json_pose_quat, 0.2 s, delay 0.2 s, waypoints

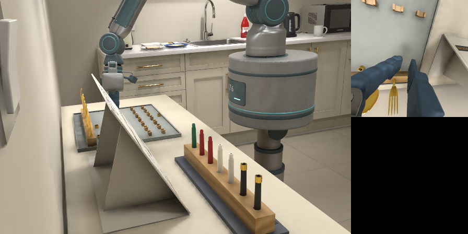R 647 31 86, 9 22 -97, 14 96 23, 19. Base. Camera 785 1216 444, -28 -91 -30, -95 30 -4
{"arm": {"position": [0.647, 0.031, 0.086], "rotation": [0.038, 0.075, 0.990, 0.113], "gripper": 0.019}, "base": [0.000, 0.000, 0.000]}

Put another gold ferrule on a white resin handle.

{"arm": {"position": [0.689, 0.012, 0.064], "rotation": [0.044, 0.075, 0.990, 0.111]}}
